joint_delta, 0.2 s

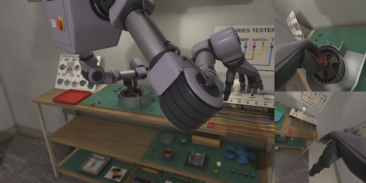R joints -24 56 140 26 -69 42, 380 -360 334, 0 0 -100, 100 0 0, 96, tips 15 -12 123, 26 105 124, 5 106 125, -16 106 122, -40 102 103. L joints 7 6 75 -32 -81 92, 434 420 104, -1 0 -100, -4 -100 0, 21, tips 15 -30 123, 22 -66 124, 5 -66 124, -12 -41 58, -27 -39 53. Torso joints 650. Base. Camera -295 -772 667, 50 78 -38, 82 -56 -8

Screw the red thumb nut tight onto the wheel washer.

R502495500499497496500t500500500i500500500m500500500r500500500l500500500 L418535594567657266485t501487497i500505499m500508498r500500499l500499498 B500500500
